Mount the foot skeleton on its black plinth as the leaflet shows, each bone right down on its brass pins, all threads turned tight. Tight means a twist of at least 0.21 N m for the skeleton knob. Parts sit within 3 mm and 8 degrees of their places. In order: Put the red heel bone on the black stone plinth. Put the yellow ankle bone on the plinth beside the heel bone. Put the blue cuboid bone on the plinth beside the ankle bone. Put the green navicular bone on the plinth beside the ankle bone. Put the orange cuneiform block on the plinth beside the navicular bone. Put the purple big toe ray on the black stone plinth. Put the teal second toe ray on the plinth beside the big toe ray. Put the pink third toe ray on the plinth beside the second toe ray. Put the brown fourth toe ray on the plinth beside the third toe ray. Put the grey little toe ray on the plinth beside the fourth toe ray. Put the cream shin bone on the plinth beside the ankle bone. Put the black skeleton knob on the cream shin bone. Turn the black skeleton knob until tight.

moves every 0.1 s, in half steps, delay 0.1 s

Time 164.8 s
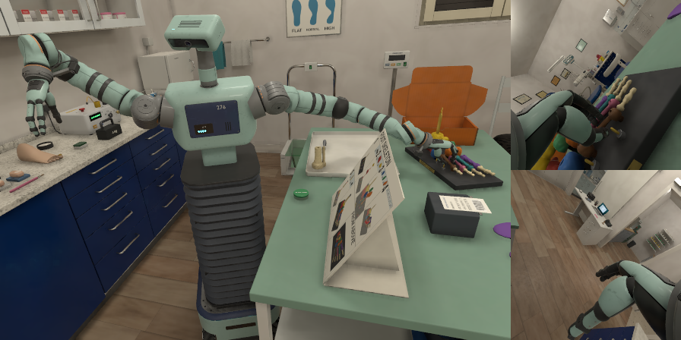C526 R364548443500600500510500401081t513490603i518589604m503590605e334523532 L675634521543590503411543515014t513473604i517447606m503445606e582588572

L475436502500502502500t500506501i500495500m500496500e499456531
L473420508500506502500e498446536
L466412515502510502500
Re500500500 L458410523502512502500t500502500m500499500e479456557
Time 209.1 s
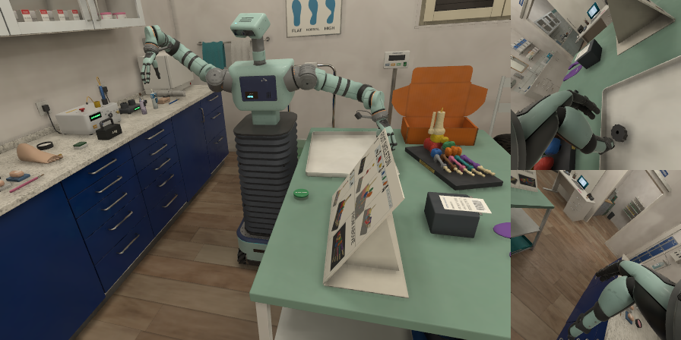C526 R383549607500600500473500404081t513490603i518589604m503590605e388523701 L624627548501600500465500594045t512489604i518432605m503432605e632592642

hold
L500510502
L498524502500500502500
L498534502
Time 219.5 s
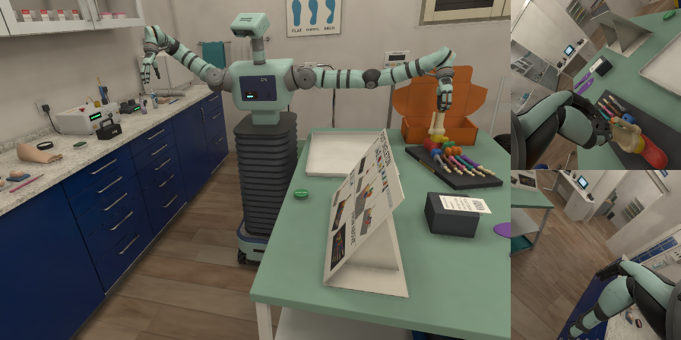C526 R382549607500600500473500404081t513490603i518589604m503590605e388523701 L682592558500600499514501599023t515479604i518445605m503443605e631570619

hold
hold
Lt497490498i499504499m501504499
L502500498t501500500i500500501m500501500
Lt500501500i500499500m500499500
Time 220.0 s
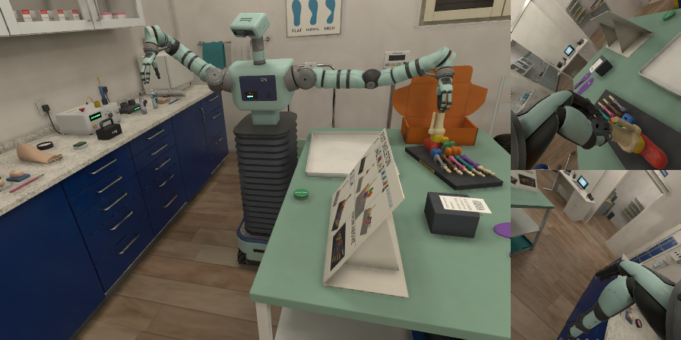C526 R382549607500600500473500404081t513490603i518589604m503590605e388523701 L682592558500600499515501599025t515481605i518444605m504443605e631570619

Lt500501500i500498500m500498500
Lt499501500i500498500m500497500
Lt499502500i500497500m500497500
Lt498503500i500495500m500495500
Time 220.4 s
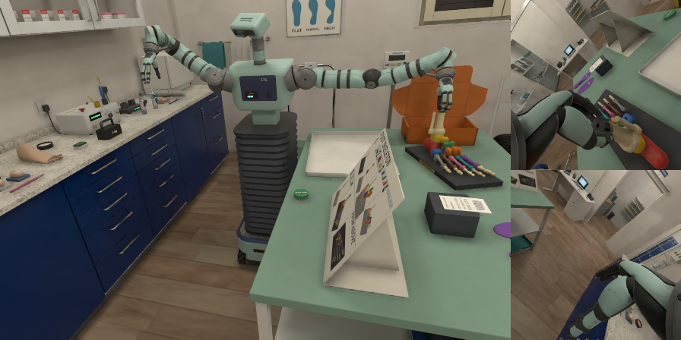C526 R383549607500600500473500404081t513490603i518589604m503590605e388523701 L683593558500600499514501599029t516483605i518442605m503440605e631570619

Lt497503499
Lm500498500
Lt499500500i500498500
hold
hold
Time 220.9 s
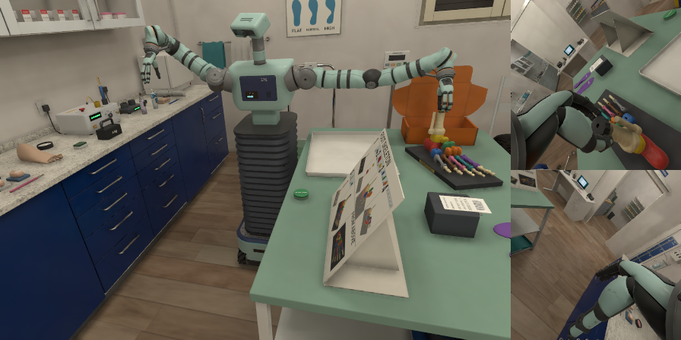C526 R383549607500600500473500404081t513490603i518589604m503590605e388523701 L683593558500600499514501599037t513486604i518437605m503436605e631570619

L500496502500484500500
L500496502500456500500
L500496502500430500500
L500496502500412500500
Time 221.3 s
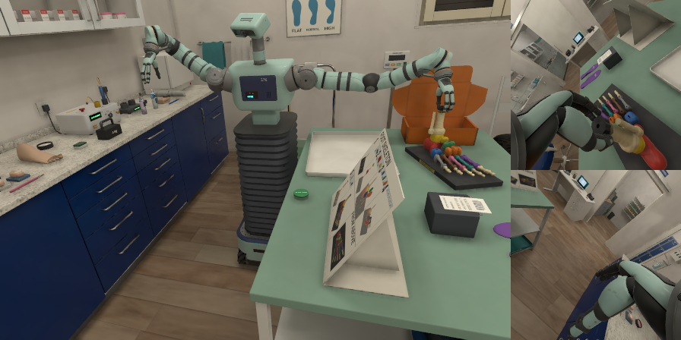C526 R383548607500600500473500404081t513490603i518589604m503590605e388523701 L683593558501600500483500599036t513485605i518436605m503436605e632578626

L498496502500404502500
L498496500498402502500e502512517
L498496500498402500500
L498496500498400500500
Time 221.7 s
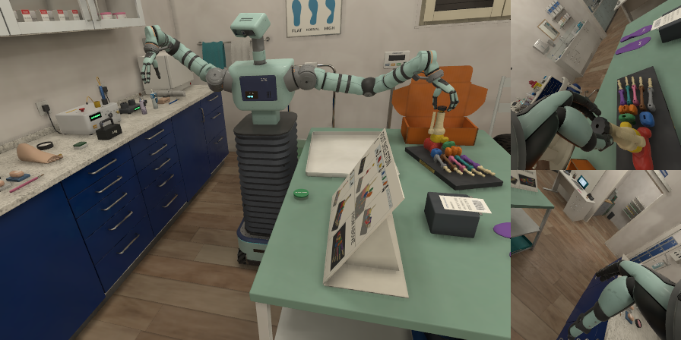C526 R383549607500600500473500404081t513490603i518589604m503590605e388523701 L683593558500600500427500568036t513485605i518436605m503436605e633582630

L500496500498400502500
L502496500498402502500
L502496500500400502500
L502496502500400500500
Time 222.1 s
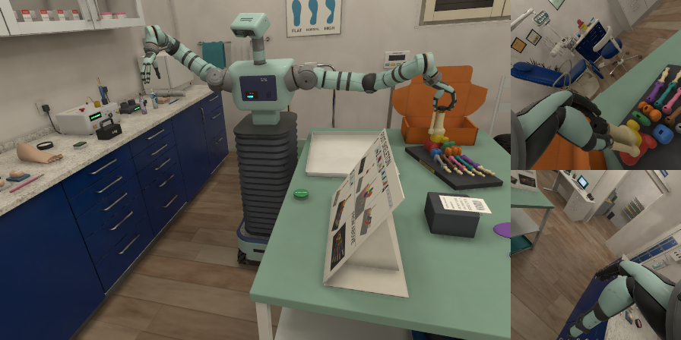C526 R383549607500600500473500404081t513490603i518589604m503590605e388523701 L683593557500600500400500499036t513485605i518436605m503436605e632576624

L502492502498408498500t500494500i500505500m500506500
L502492502498420498500
L499494504500444500500i500505500m500506500
L497496503500476500500t500495500i500505500m500501500
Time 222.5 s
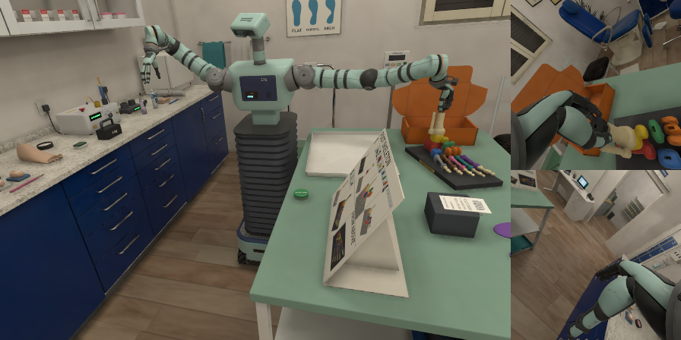C526 R383549607500600500473500404081t513490603i518589604m503590605e388523701 L684592557500600500424500435027t513481605i518441605m503441606e622566601

Lt499500500i500505500
Li500503500m500500499
L498498502498516500500t500494498i499503499m500505498
L498498500498544500500t501487497i499505498m500506498
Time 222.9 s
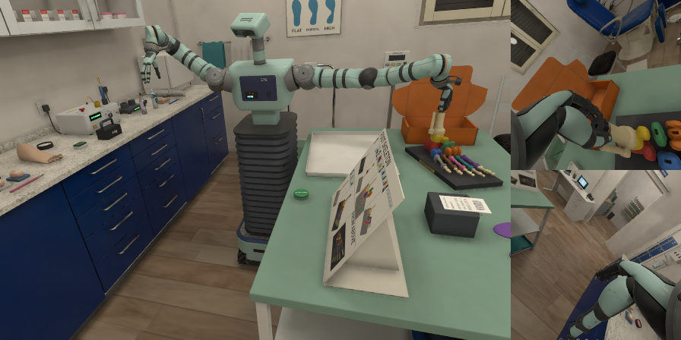C526 R383548607500600500473500404081t513490603i518589604m503590605e388523701 L684593558501600499422500437025t513480605i518443606m503441605e623567603

L496498501500570500500i499507498e546526585
L494498501502588500500
L496498501500598502500t500489497i500508498m501506498
L497498503500600502500t499488496i500509497m501507498
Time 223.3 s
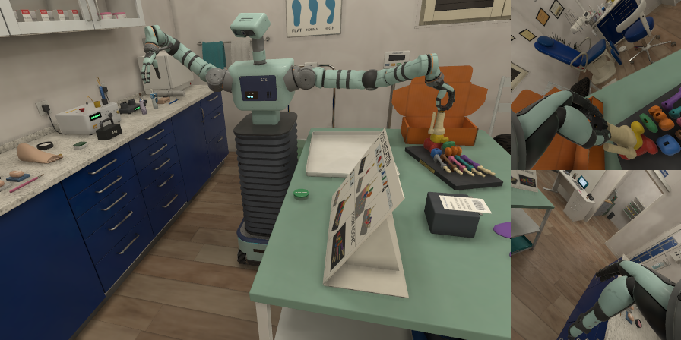C526 R383548607500600500473500404081t513490603i518589604m503590605e388523701 L683593557500600500401500486023t514478604i518444605m503441605e630571617

L497496503500598500500t499487496
L497496503500598500500
L499496504498598500500i499507498
L501496504498600500500
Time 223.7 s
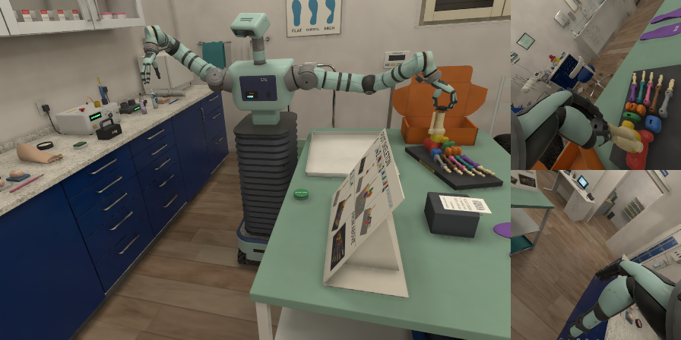C526 R383549607500600500473500404081t513490603i518589604m503590605e388523701 L682593557500600500424500565022t514479604i518446604m503443605e633580632

L501496504500600500500
L501498504500600500500
L503498503500592500500t496485496
L503498503500580500500
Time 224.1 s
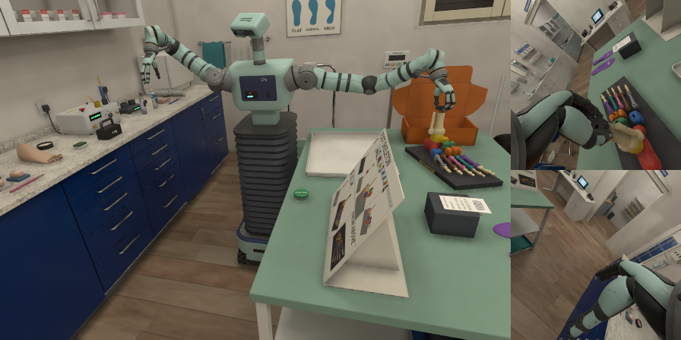C526 R382549607500600500473500404081t513490603i518589604m503590605e388523701 L682593558501600500489500599022t517479604i518446604m503444605e633577626

L503496503500556500500
L504496501500526500500t493485496m500504499
hold
hold
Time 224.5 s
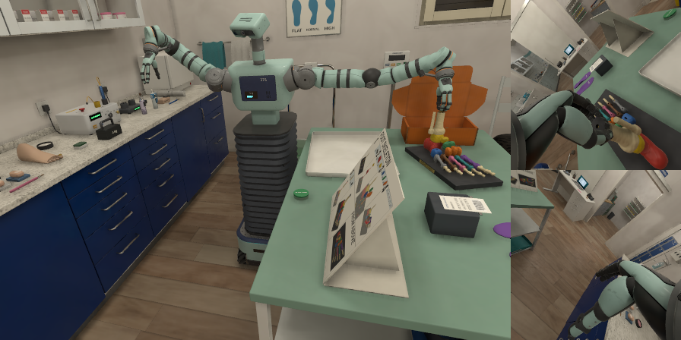C526 R382549607500600500473500404081t513490603i518589604m503590605e388523701 L682593558501600499514501599022t517479604i518445605m503443605e631569620

hold
L504500501t491485495
hold
hold
L504498501
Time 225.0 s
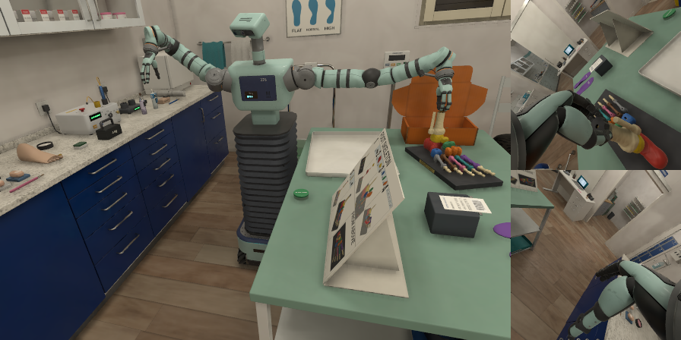C526 R382549607500600500473500404081t513490603i518589604m503590605e388523701 L682593558501600499514501599022t515479604i518445605m503443605e631570620

Lt495491498i500504499m501503499
Lt499498500i500501500m500501500
Lt500501500i500499500m500499500
Lt500501500i500498500m500498500
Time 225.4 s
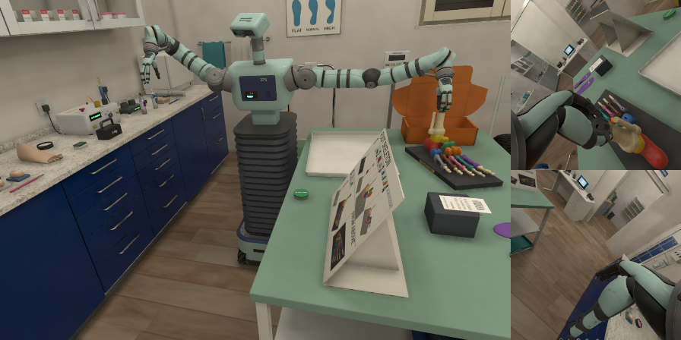C526 R382549607500600500473500404081t513490603i518589604m503590605e388523701 L682592558501600499514501599025t517481605i519444605m503443606e631570620

Lt499501500i499498500m500498500
Lt499502500i500498500m500497500
Lt498504500i499495500m500495500
Lt496504500i500495500
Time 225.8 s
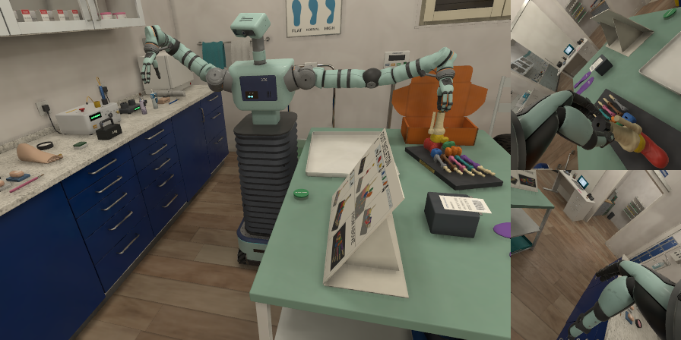C526 R383549607500600500473500404081t513490603i518589604m503590605e388523701 L683593558501600499514501599030t516483605i518442605m503440606e631569620

Lt497502500
Lt498500500i500498500
hold
hold
L500496502500490500500
